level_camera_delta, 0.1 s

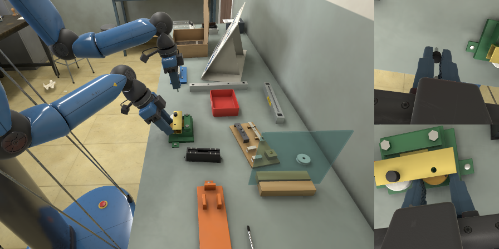R -79 494 589, 53 85 0, 1 0 -100, 35. L -57 431 770, 15 99 1, 1 0 -100, 12. Base. Camera 538, -2 64 77, 100 4 0

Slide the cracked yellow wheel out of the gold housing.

R496499500500500500493 L500500500500500500488 B500500500
